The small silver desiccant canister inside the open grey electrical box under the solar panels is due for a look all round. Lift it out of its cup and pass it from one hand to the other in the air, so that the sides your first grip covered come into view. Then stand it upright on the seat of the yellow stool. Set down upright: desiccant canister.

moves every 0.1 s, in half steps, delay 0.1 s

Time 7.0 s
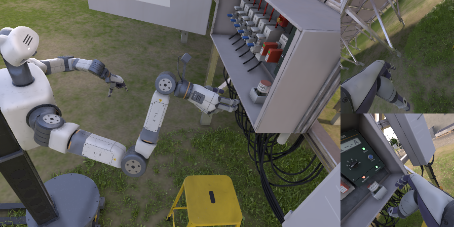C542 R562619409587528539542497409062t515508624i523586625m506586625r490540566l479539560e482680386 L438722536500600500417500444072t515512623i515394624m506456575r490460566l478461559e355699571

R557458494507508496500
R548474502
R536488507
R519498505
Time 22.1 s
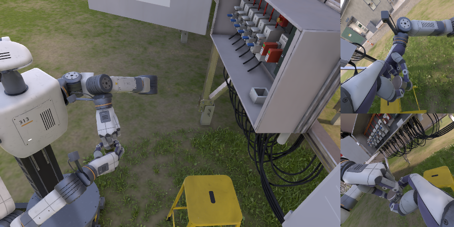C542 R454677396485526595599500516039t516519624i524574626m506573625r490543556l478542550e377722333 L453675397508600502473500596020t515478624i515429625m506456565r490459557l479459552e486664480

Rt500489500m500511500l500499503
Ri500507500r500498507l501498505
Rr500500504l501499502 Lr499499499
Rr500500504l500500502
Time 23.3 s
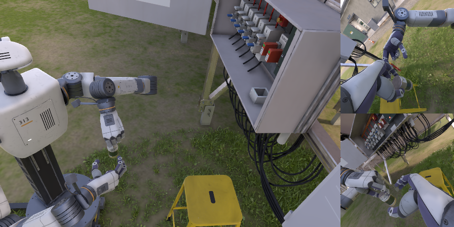C542 R457681376485525596599500516062t515508625i524586626m506585625r490540566l479540559e374719329 L459684400508600503467500594021t515478624i515429625m506455563r490458556l478458551e484671489

R501504492 L573580520500484500500
L579582518500482500500
L584578514500482500500
L585576513500482500500
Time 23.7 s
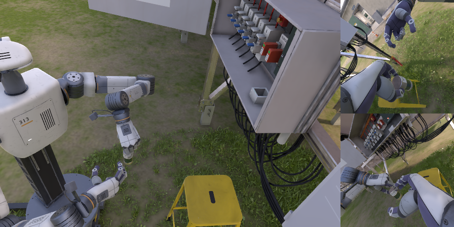C542 R458682373485526595599500516062t515508625i524586626m506585625r490540566l479539560e374719328 L475700404507600504455499589021t515478624i515429625m506455563r490458556l478458551e480679501

L587576512500482497500
L588574510500482497500
L588572510499482498500e490514516
L591570511500482500500
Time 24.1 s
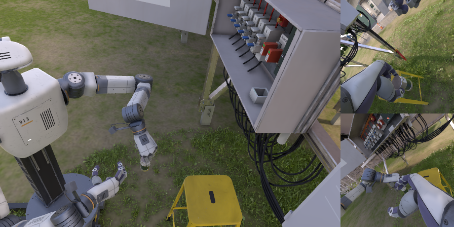C542 R458682374485526595599500516062t515508625i524586626m506585625r490540566l479539560e374719328 L493716407507600506444499583021t515478624i515429625m506455563r490458556l478458551e478684506

L591566511500482500500
L591564511499482498500
L594564511499482498500
L595562513499482498500
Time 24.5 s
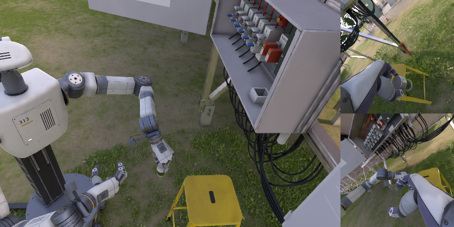C542 R458682374485526595599500516062t515508625i524586626m506585625r490540566l479539560e374719328 L512730409506600506434499575021t515478624i515429625m506455563r490458556l478458551e477688506

L595560513499482498500
L597556514499482498500
L597556514500482500500
L598554516500482500500
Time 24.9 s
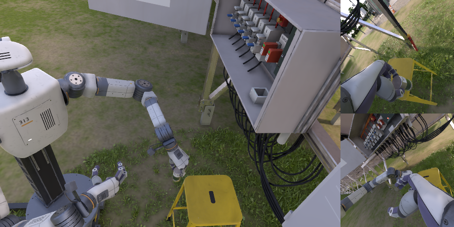C542 R458682374485526595599500516062t515508625i524586626m506585625r490540566l479539560e374719328 L532743412505600507425499566021t515478624i515429625m506455563r490458556l478458551e478692500

L599554514499482498500
L598554513499484498500e510514443
L594556514500490497500e509512438
L580552512500494497500
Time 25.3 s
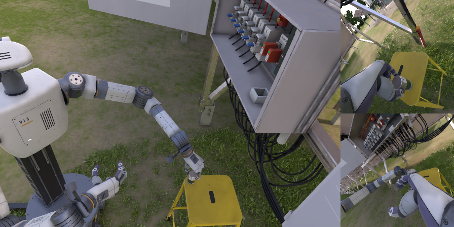C542 R458682374485526595599500516062t515508625i524586626m506585625r490540566l479539560e374719328 L552755416504600508418499557021t515478624i515429625m506455563r490458556l478458551e480696489

L560550508
L537540501
L518530500
L507516499
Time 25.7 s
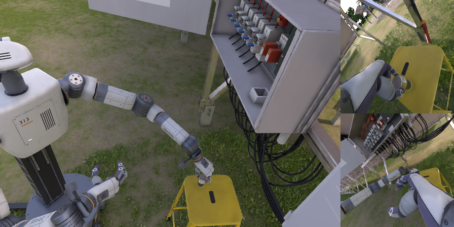C542 R458682374485526595599500516062t515508625i524586626m506585625r490540566l479539560e374719328 L563765418504600508417499556021t515478624i515429625m506455563r490458556l478458551e480699479

hold
hold
hold
L500500500
hold
